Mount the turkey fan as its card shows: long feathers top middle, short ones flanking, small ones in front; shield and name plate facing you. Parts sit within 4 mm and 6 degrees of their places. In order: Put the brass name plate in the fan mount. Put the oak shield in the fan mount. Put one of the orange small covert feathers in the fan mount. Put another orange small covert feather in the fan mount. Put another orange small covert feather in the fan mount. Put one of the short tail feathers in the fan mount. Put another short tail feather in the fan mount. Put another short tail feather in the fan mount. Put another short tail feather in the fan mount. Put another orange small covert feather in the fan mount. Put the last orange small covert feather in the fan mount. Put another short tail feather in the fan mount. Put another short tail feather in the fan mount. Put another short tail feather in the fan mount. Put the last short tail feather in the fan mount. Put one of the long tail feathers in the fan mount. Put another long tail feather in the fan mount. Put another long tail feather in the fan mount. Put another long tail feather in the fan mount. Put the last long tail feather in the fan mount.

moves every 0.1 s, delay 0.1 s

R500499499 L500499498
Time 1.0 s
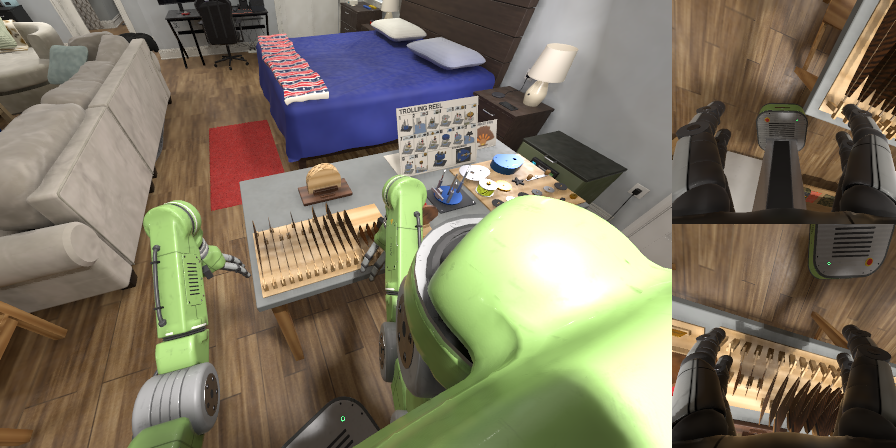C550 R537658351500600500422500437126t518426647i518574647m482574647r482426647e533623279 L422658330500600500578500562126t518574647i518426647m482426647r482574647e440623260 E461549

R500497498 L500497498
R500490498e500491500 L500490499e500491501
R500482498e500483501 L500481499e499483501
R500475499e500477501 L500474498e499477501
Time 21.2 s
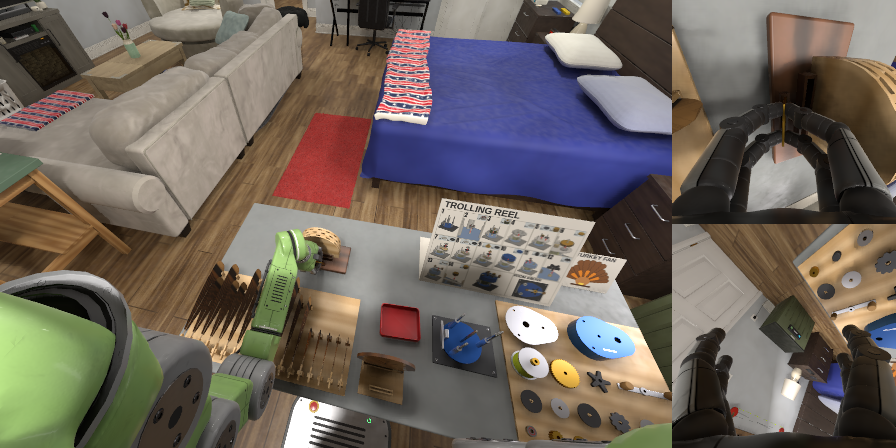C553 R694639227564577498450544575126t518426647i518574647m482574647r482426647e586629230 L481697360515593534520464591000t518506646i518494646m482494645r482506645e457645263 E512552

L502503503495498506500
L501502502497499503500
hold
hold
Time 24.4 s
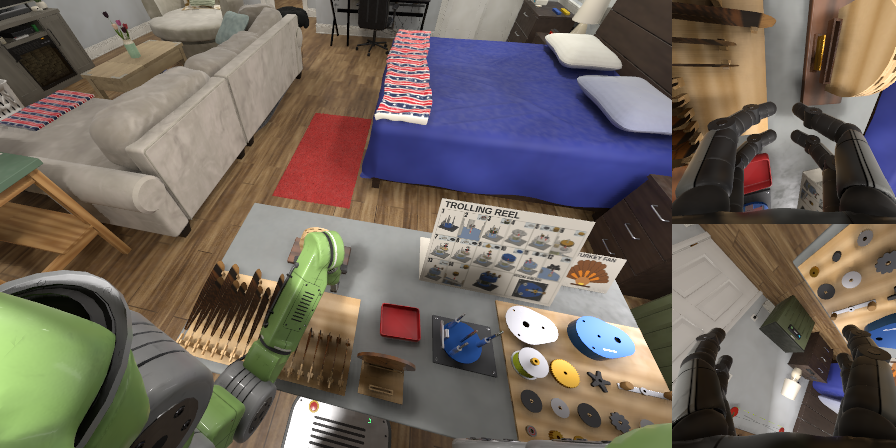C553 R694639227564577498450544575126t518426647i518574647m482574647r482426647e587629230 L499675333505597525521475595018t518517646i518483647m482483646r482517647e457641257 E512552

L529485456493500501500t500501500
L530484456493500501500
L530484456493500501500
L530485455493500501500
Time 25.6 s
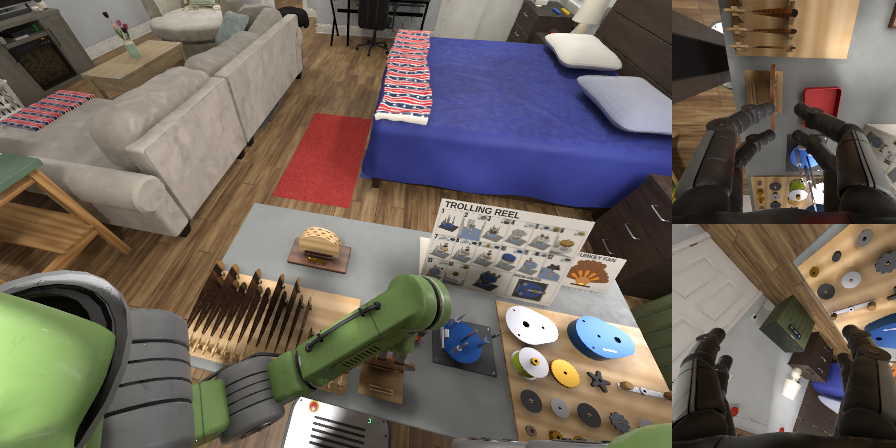C553 R694639227564577498450544575126t518426647i518574647m482574647r482426647e586629230 L532659285499600502521498598020t518518647i518482647m482482646r482518647e465625256 E512552

Re501501500 L508504484e501491498
L503512491e497497498
L500518497e495505498
L498519502e495507499
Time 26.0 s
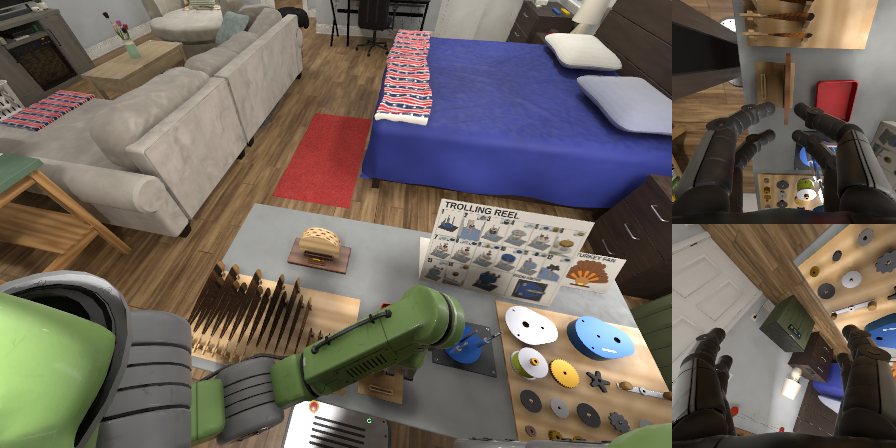C553 R694639227564577498450544575126t518426647i518574647m482574647r482426647e587629230 L535662280499600500521501598020t518518646i518482647m482482646r482518647e466622256 E512552

L497516504
L497513503
L498508502
L498504501
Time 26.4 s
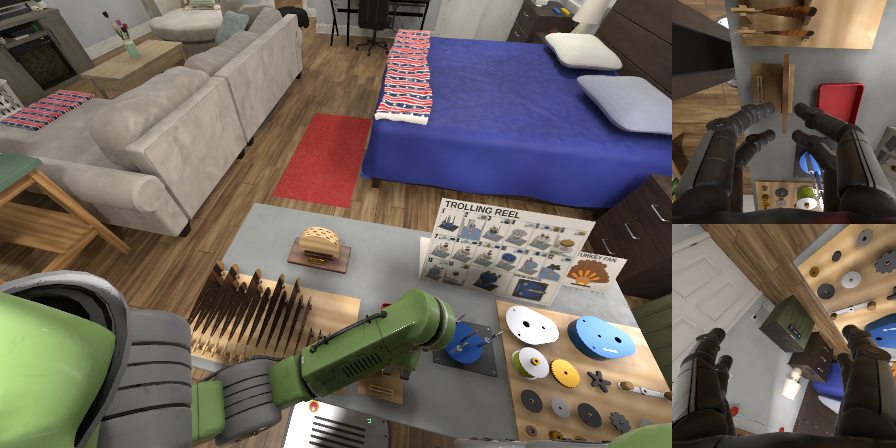C553 R694639227564577498450544575126t518426647i518574647m482574647r482426647e587629230 L534668281499600499521501598020t518518646i518482647m482482646r482518647e465624255 E512552

hold
hold
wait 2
L499506499501500499500
L498512499t500498500i500501500m500501500r500498500
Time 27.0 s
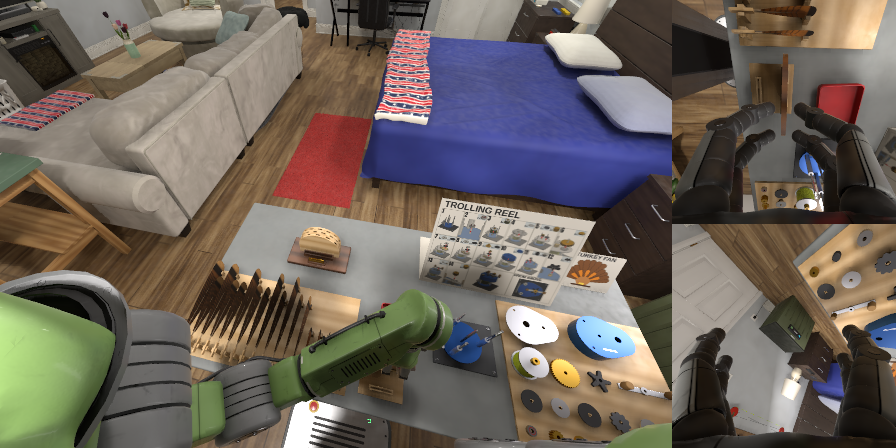C553 R694639227564577498450544575126t518426647i518574647m482574647r482426647e587630230 L534669281499600499521501598020t518518646i518482647m482482646r482518647e464625255 E512552

L498515500t500496499i500506498m500505498r500494498
L499515500t500499500i500501500m500501500r500499500
L499513499
L499509500
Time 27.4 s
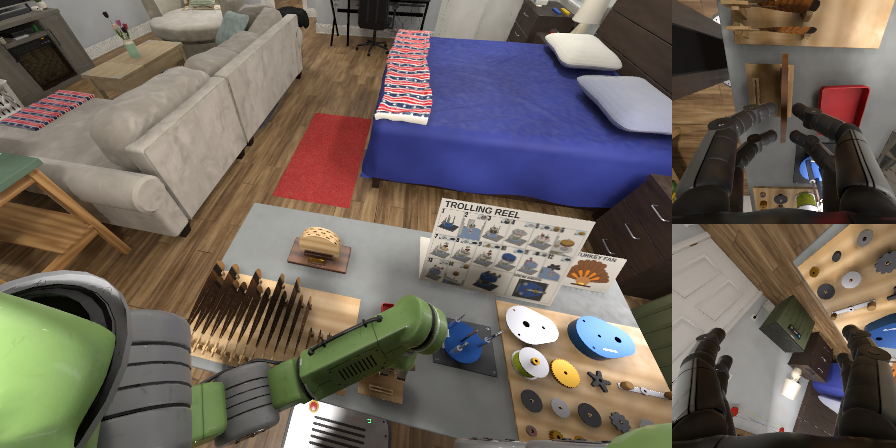C553 R694639227564577498450544575126t518426647i518574647m482574647r482426647e587630230 L534675281500600500521500598015t518516646i518485646m482485645r482515646e463629255 E512552

L499505500i500499500
hold
hold
hold
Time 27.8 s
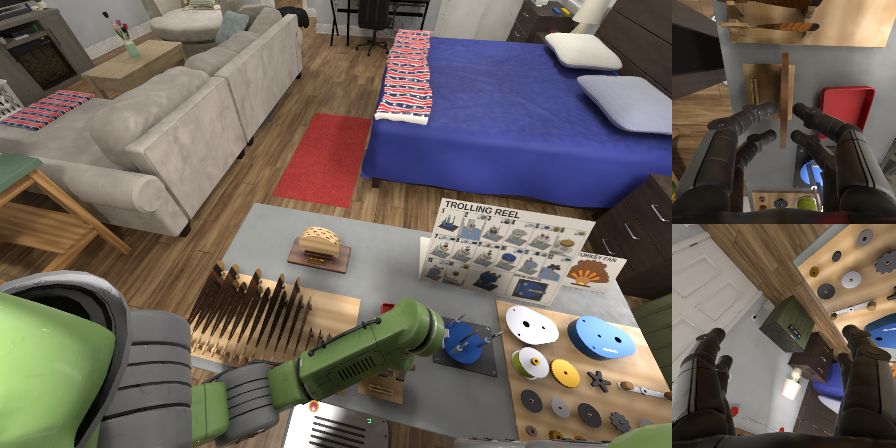C553 R694639227564577498450544575126t518426647i518574647m482574647r482426647e587630230 L534677281500600500521500598017t518517646i518483646m482484646r482516647e463630255 E512552

Lt500495500i500505500m500504500r500495500
hold
Lt500495500m500505500r500495500
Lt500495500i500505500m500505500r500495500
Lt500495500i500505500m500504500r500495500
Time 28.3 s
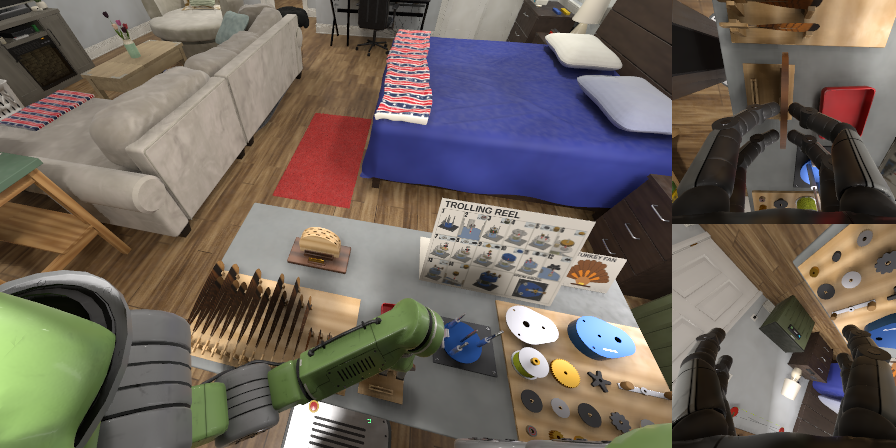C553 R694639227564577498450544575126t518426647i518574647m482574647r482426647e587630230 L534677281500600500521500598008t518512646i518488647m482488646r482512647e463630255 E512552

Lt500500501i500505500m500505500r500495500
Lt500493497i500510496m500510496r500490496
Lt500480489i500529483m500528484r500472483
Lt500468478i500542467m500542468r500457466
Lt500467476i500544463m500544464r500455462
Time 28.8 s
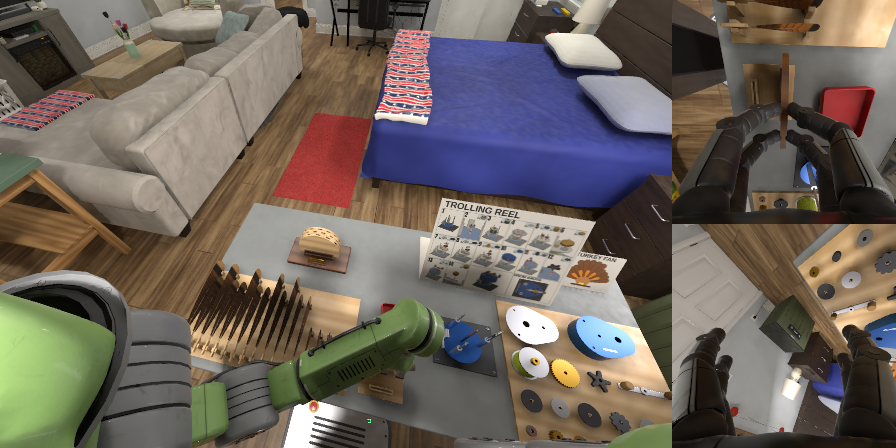C553 R694639227564577498450544575126t518426647i518574647m482574647r482426647e587629230 L534678281500600500521500598002t518509646i518491646m482491646r482509646e463630255 E512552

Lt500468477i500544464r500456464
L499494499
L499486499
L498479501
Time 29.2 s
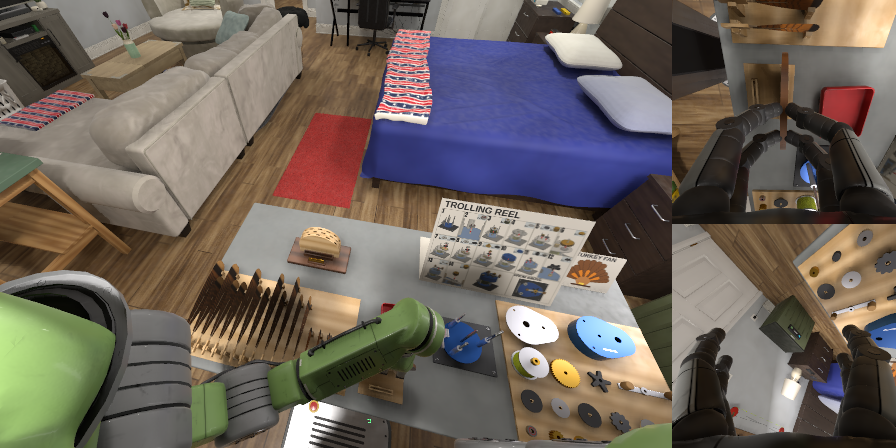C553 R694639227564577498450544575126t518426647i518574647m482574647r482426647e587629230 L534676281500600500521500598001t518508645i518491646m482491646r482508646e463630255 E512552

L496476504
L492478510502500500500
L486483518503500499500
L479487527504500498500
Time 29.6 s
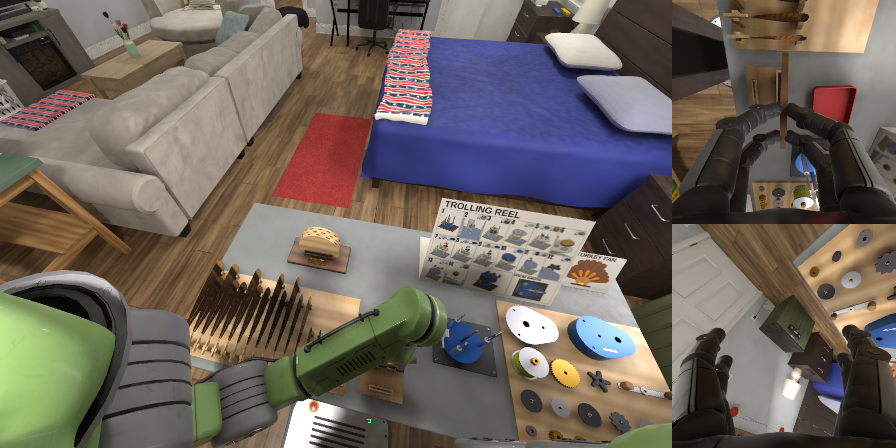C553 R694639227564577498450544575126t518426647i518574647m482574647r482426647e587630230 L532667284501600502521498598001t518508645i518491646m482491646r482508646e463625255 E512552

L474489535505500498500
L471491540506500498500
L470493542507500498500
L469494542507500499500
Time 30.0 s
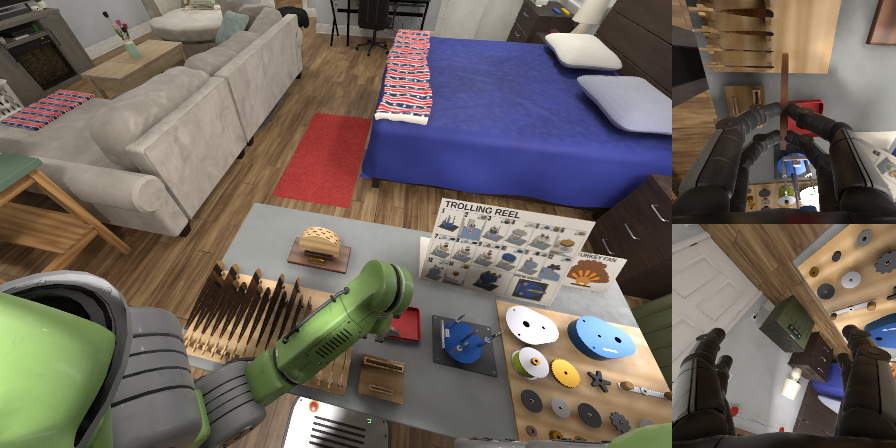C553 R694639227564577498450544575126t518426647i518574647m482574647r482426647e587629230 L522663300505599509521490597001t518508645i518491646m482491646r482508646e458624254 E512552

L469495543507500499500
L469495543507501498500
L468495543507500498500e498501499
L468496542507500498500e500500501
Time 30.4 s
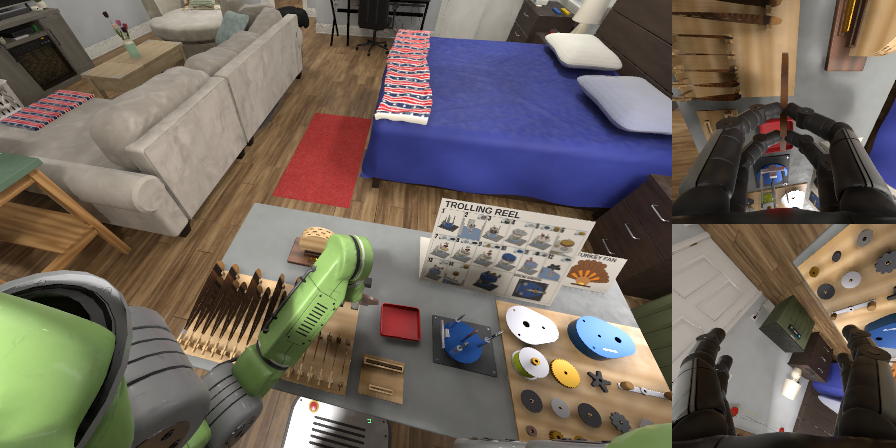C553 R694639227564577498450544575126t518426647i518574647m482574647r482426647e587630230 L509660318508598518521481596001t518508645i518491646m482491646r482508646e456625253 E512552

L469497542507500498500
L470497541507500498500
L471496540507500498500
L473498537507500499500
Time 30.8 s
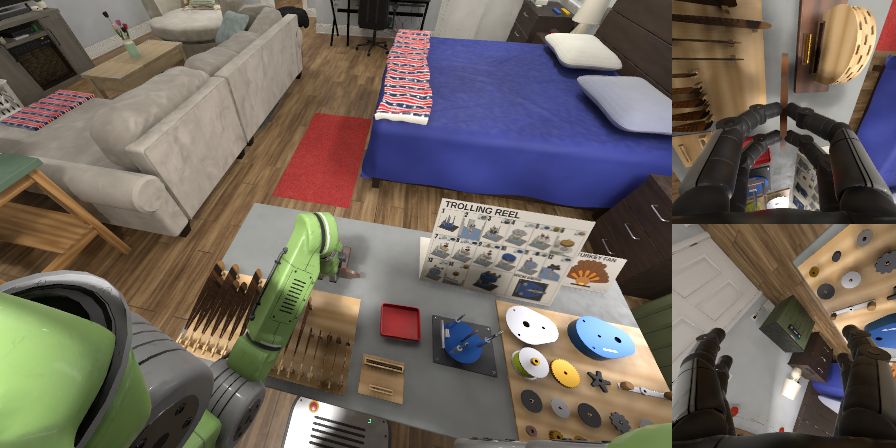C553 R694639227564577498450544575126t518426647i518574647m482574647r482426647e587630230 L496659336511596526521472594001t518508645i518491646m482491646r482508646e456626255 E512552

L476499532506500499500
L480500527505500499500
L482501524504500499500
L484501521504500499500
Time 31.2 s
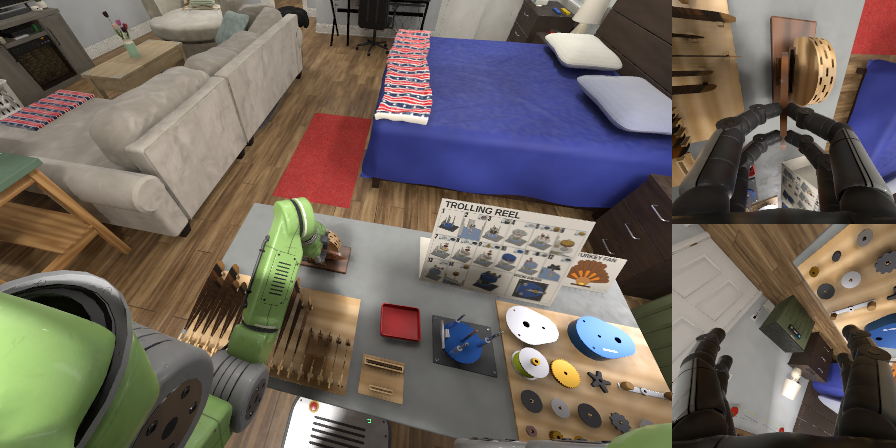C553 R694639227564577498450544575126t518426647i518574647m482574647r482426647e587630230 L487659350513594533520465592001t518508645i518491646m482491646r482508646e457627259 E512552

L485503518504500499500
L488506515503500499500
L490510511502500499500
L493512507502500499500
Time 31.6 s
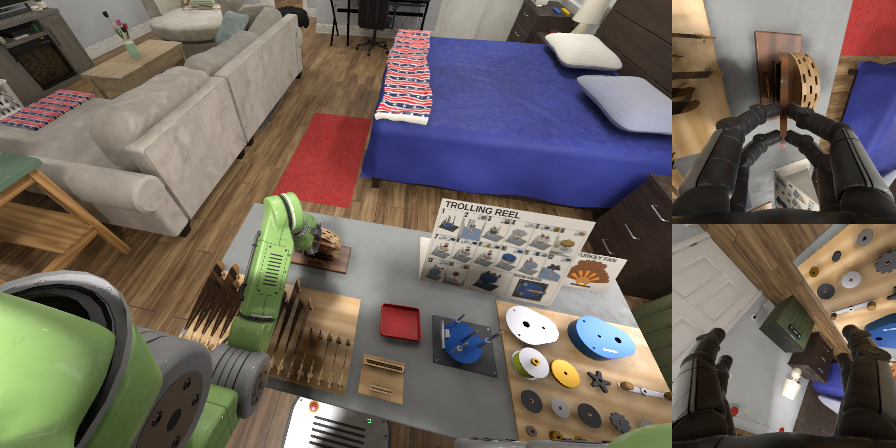C553 R694639227564577498450544575126t518426647i518574647m482574647r482426647e587630230 L482661357514592536520462590001t518508645i518491646m482491646r482508646e457628263 E512552

L496512502
L498511500
L499510498
L500509497
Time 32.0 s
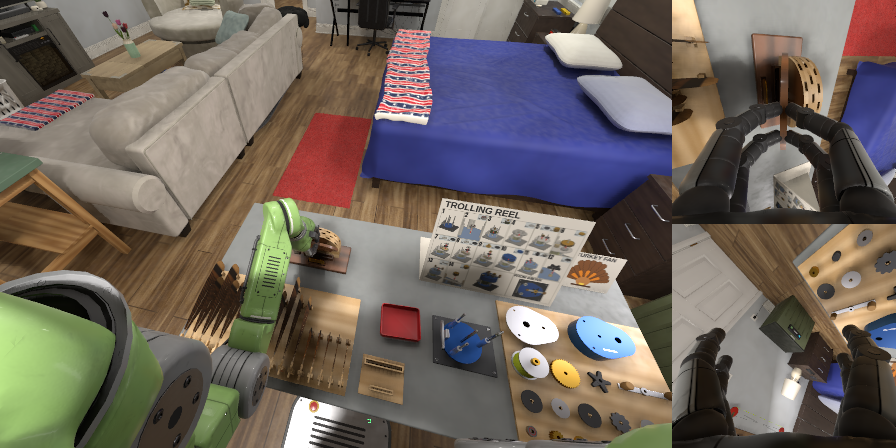C553 R694639227564577498450544575126t518426647i518574647m482574647r482426647e587630230 L481667359515592537520460590001t518508645i518491646m482491646r482508646e457630263 E512552

L500507497t500469479i500544464r500457465
L500504498
L499502499
hold
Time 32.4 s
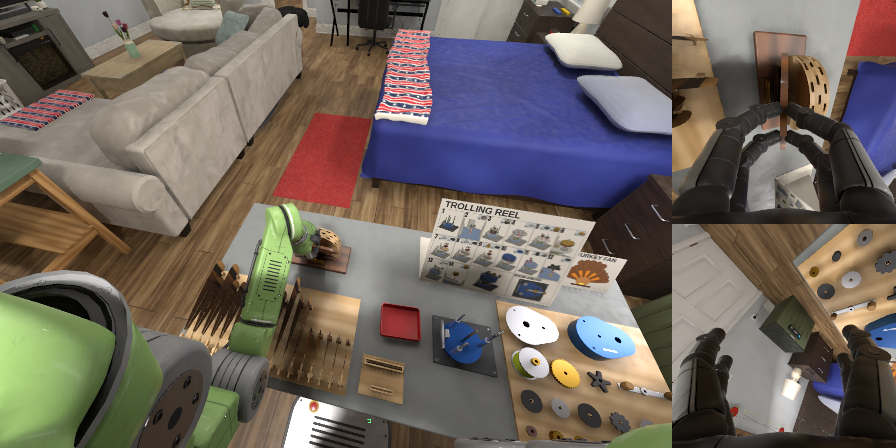C553 R694639227564577498450544575126t518426647i518574647m482574647r482426647e587630230 L481669358515592537520460590001t518508645i518491646m482491646r482508646e457631262 E512552

hold
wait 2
L499502499499499500500
L499504498
L499505499
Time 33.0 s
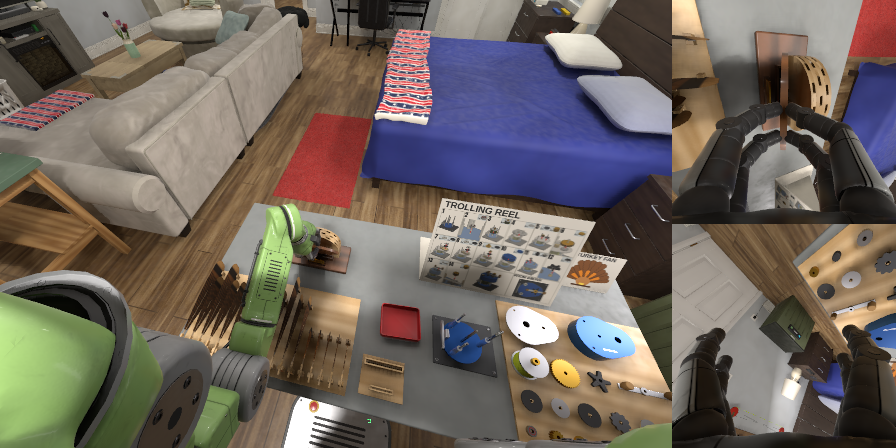C553 R694639227564577498450544575126t518426647i518574647m482574647r482426647e587630230 L481670358514592537519461590001t518508645i518491646m482491646r482508646e457631262 E512552

L499504499
L498503498
L498502497
L498501498499500501500
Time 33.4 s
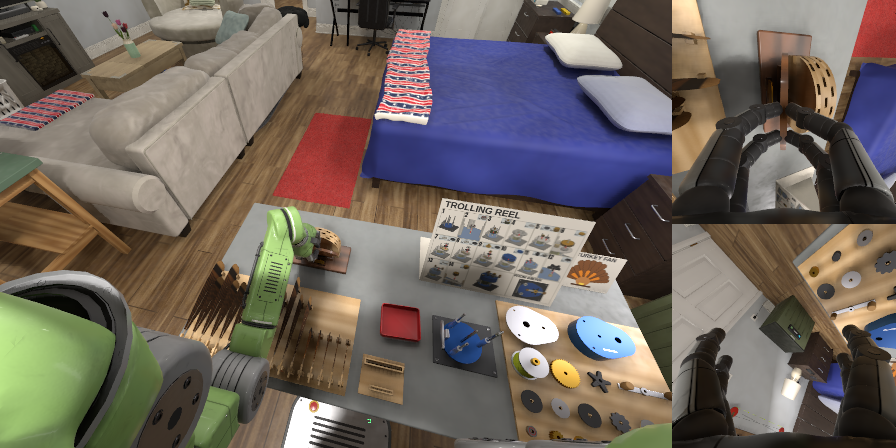C553 R694639227564577498450544575126t518426647i518574647m482574647r482426647e587630230 L481672358514592537519461590001t518508645i518491646m482491646r482508646e457632261 E512552

L498500500497500501500
L498499508492500502500
L499498515487500503500
L502498519484500505500
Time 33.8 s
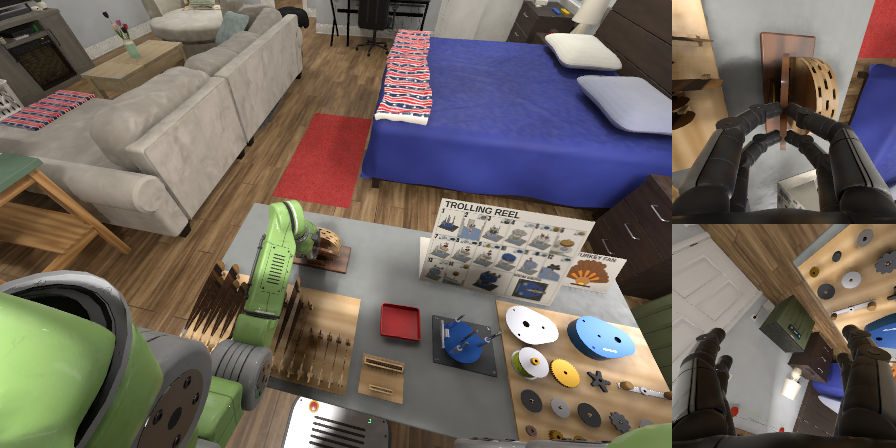C553 R694639227564577498450544575126t518426647i518574647m482574647r482426647e587630231 L481672360512595529520469593001t518508645i518491646m482491646r482508645e458631266 E512552

L505500520483499507500
L508503520483499508500
L508503518485499507500
L505500511491500504500
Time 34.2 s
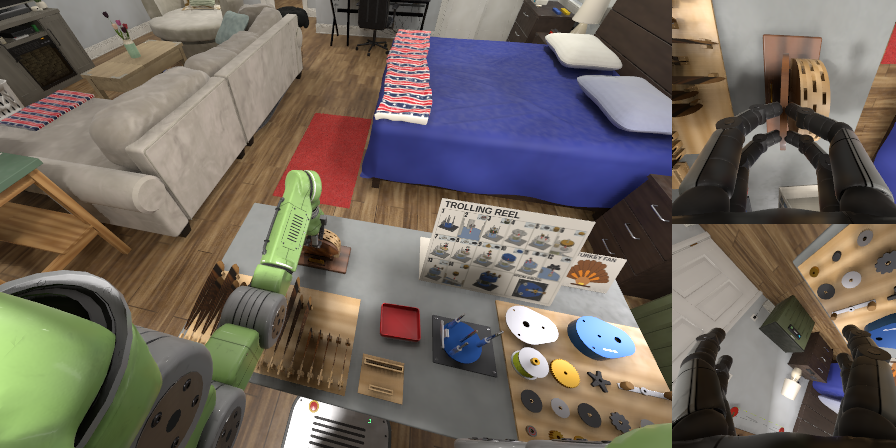C553 R694639227564577498450544575126t518426647i518574647m482574647r482426647e587630230 L483673367502600505521495598001t518508645i518491646m482491646r482508645e463622287 E512552

L502498502497500502500
hold
hold
L498499499
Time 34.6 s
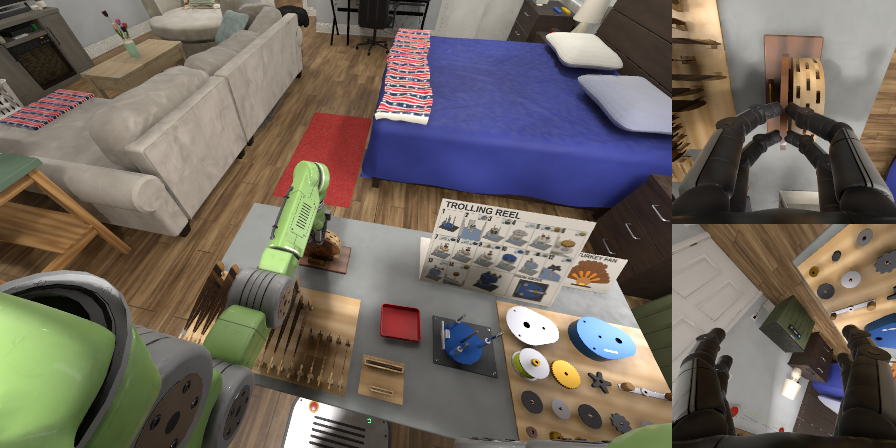C553 R694639227564577498450544575126t518426647i518574647m482574647r482426647e587629230 L485673368499600499521501598001t518508645i518491646m482491646r482508645e466617294 E512552

hold
hold
L498501501
L498500500
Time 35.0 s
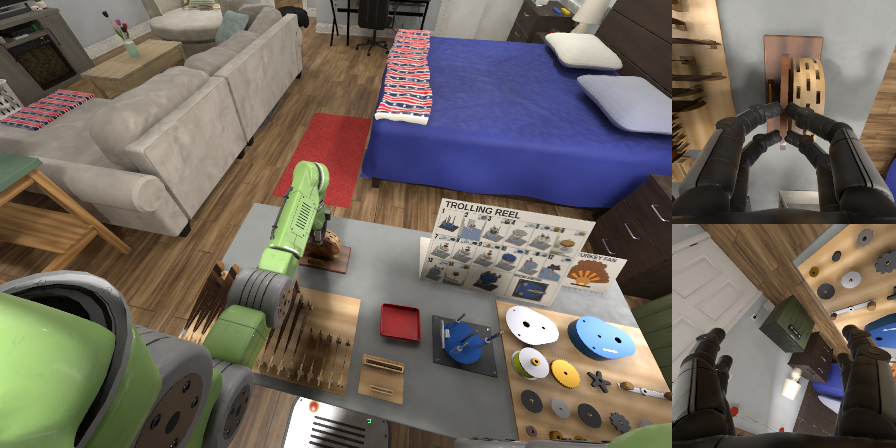C553 R694639227564577498450544575126t518426647i518574647m482574647r482426647e587630230 L484673369499600499521501598001t518508645i518491646m482491646r482508645e466617295 E512552

hold
hold
hold
L499500499i500545463r500457466
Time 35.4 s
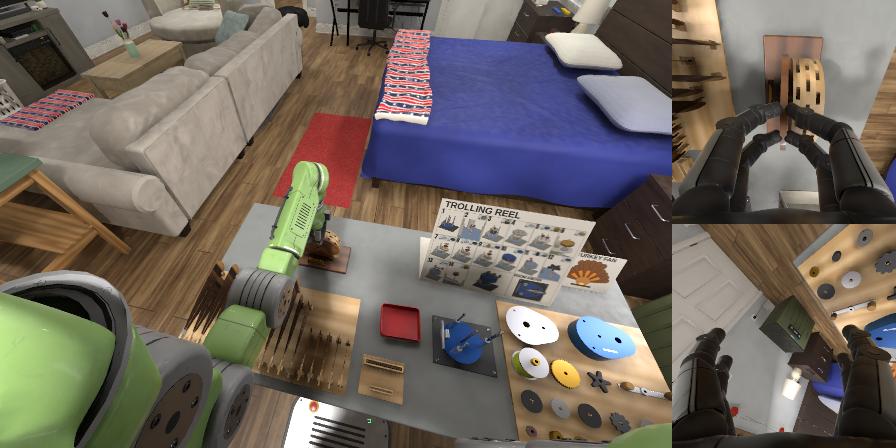C553 R694639227564577498450544575126t518426647i518574647m482574647r482426647e587630230 L484673369500600499521501598001t518508645i518491646m482491646r482508645e465617295 E512552

L499502500
L499502499
L499501499
hold
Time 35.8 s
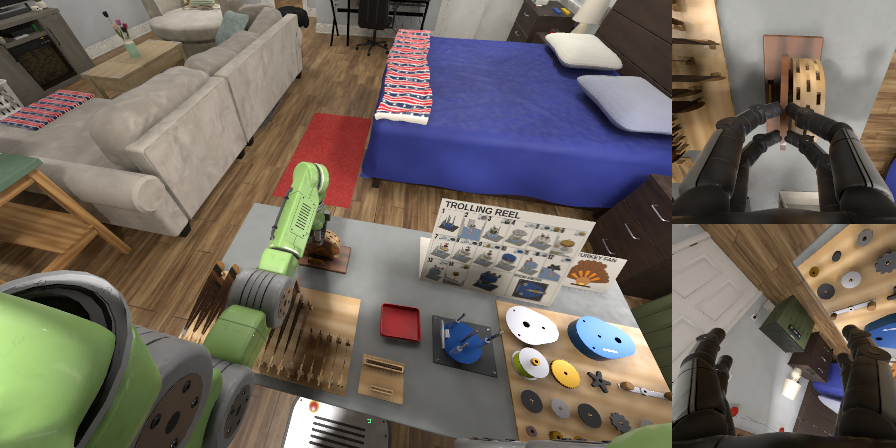C553 R694639227564577498450544575126t518426647i518574647m482574647r482426647e587630230 L484674369499600499521501598001t518508645i518491646m482491646r482508645e465618295 E512552

hold
L499501500t500483491i500526485m500526486r500475486
Lt500499500i500501500m500501500r500499500
Lt500501500i500499500m500499500r500501500
Lt500502500r500502500
Lt500503500i500500499m500500499r500503500
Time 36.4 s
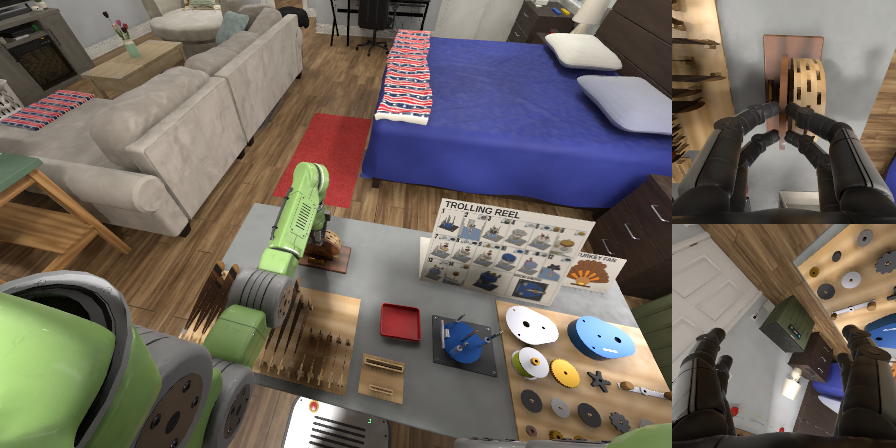C553 R694639227564577498450544575126t518426647i518574647m482574647r482426647e587630230 L484674369500600500521500598004t518508646i518488647m482488647r482508646e466618295 E512552

Lt500504500i500500499m500500499r500504500
L499501500t500511501i500493499m500494499r500512501
Lt500514502i500493500m500493500r500514502
Lt500516503i500493500m500493500r500516503
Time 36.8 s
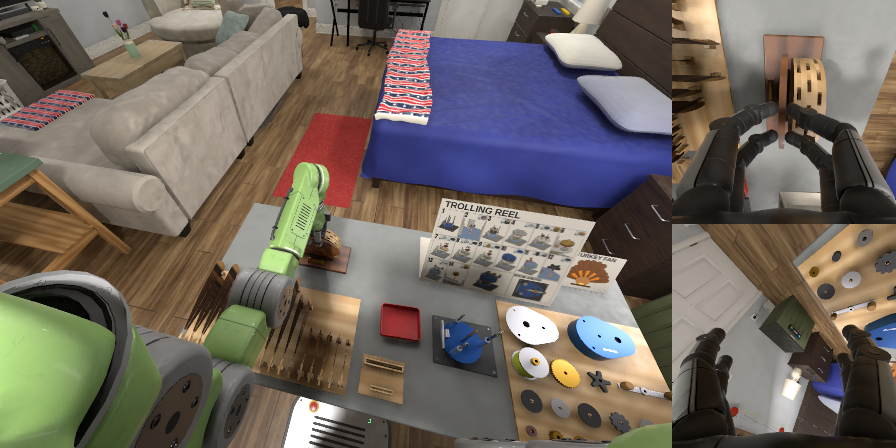C553 R694639227564577498450544575126t518426647i518574647m482574647r482426647e587630230 L484674369499600499521501598010t518510644i518484646m482484646r482510644e466618295 E512552

Lt500515503i500498500m500497500r500515503
Lt500510502r500512502
L498502499t500501501i500503499m500502500r500502501
L498498500t500490498i500514495m500514496r500488497
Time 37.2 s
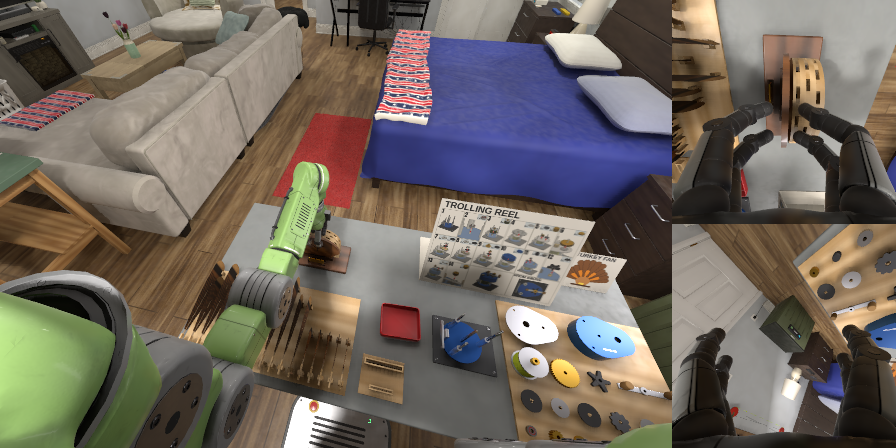C553 R694639227564577498450544575126t518426647i518574647m482574647r482426647e587630230 L484673369500600500521500598027t519523646i518480646m482480646r482520645e466618295 E512552

L498491500t500479493i500527488m500527488r500473489
L499483499t500473487i500533481m500534481r500465481
L499477497500501500500t500506503i500488505m500489504r500510504
L499479493500504500500
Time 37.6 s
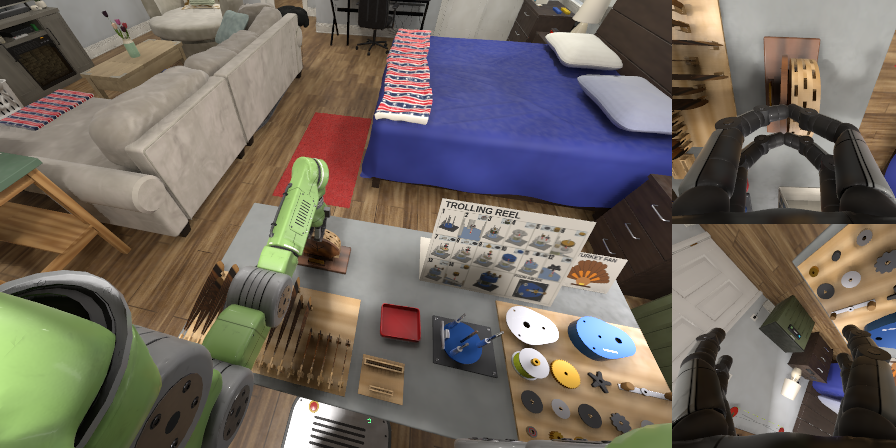C553 R694639227564577498450544575126t518426647i518574647m482574647r482426647e587629229 L484669369499600500521500598000t518508642i518498639m482495641r482505641e466616294 E512552

L500485487500507500500i500483507
L500492481500510500500
L500497476501513500500
L500500472501516501500
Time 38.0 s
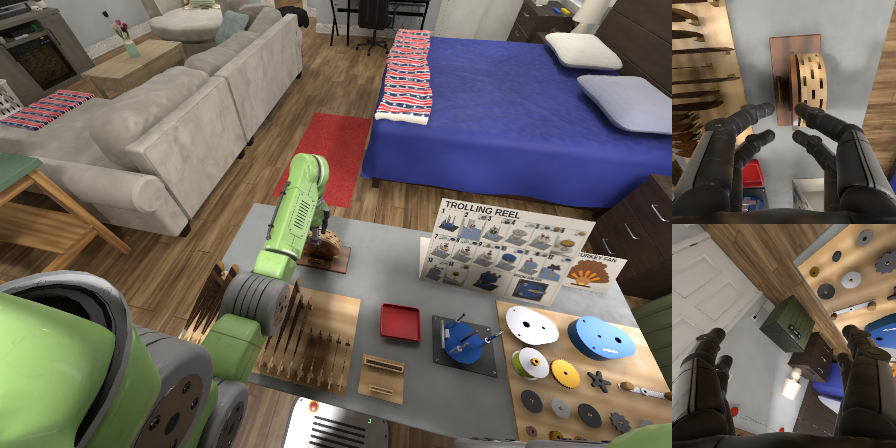C553 R694639227564577498450544575126t518426647i518574647m482574647r482426647e587630230 L485663363499600501532500595022t519519647i518481646m482482646r482519646e465614291 E512552

L500502469500518501500
Re500501500 L500504467500518501500e494501470
L501506467501518501500e494503469
L501506468501519500500e493507470
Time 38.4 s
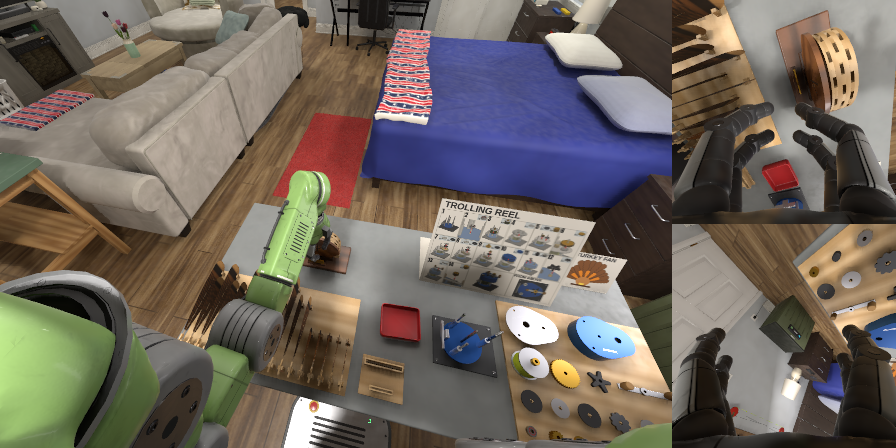C553 R694639227564577498450544575126t518426647i518574647m482574647r482426647e587630230 L485665350498600503556498583023t519519647i518481646m482481646r482519646e463616278 E512552

L500506468500519500500e493509472
Re501500500 L500506468500518501500e493512473
L500506468500518501500e492509473
L500507468500518501500e490504472
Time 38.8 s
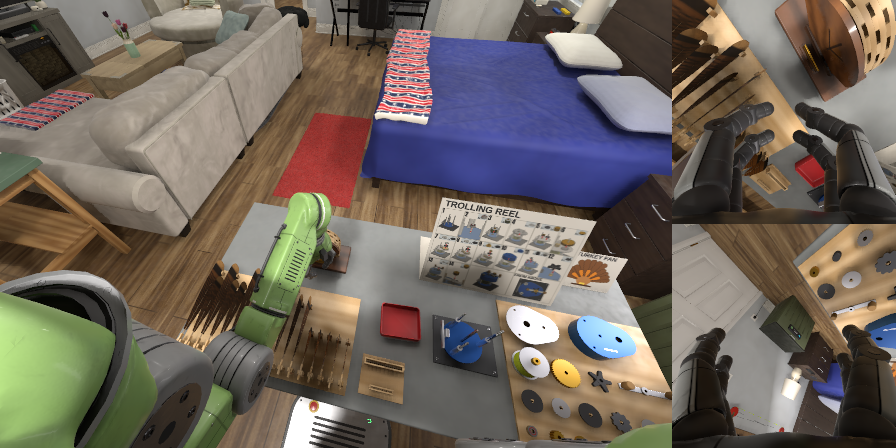C553 R694638227564577498450544575126t518426647i518574647m482574647r482426647e587629230 L486666337499600505576498564023t519519647i518481646m482481646r482519646e460619265 E512552

L500506468501518501500e489501471
Re500499500 L500507468501518500500e488505472
Re500498500 L500507468500519500500e488508474
L499507468500519501500
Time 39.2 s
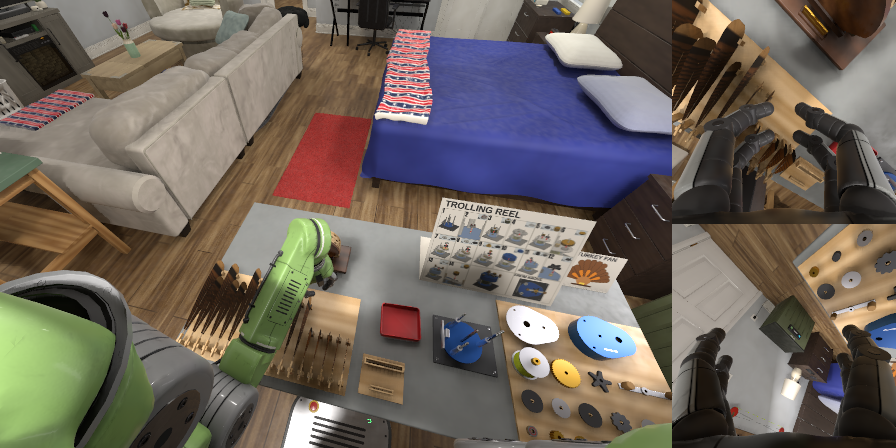C553 R694638227564577498450544575126t518426647i518574647m482574647r482426647e587629230 L486669324499600507591498541023t519519647i518481646m482481646r482519646e455621252 E512552

L500507469500518501500
L500508469501518501500t500494499i500505500m500504500r500495500
L500508469501518501500
L500508470500518500500t500494500m500504500r500495500
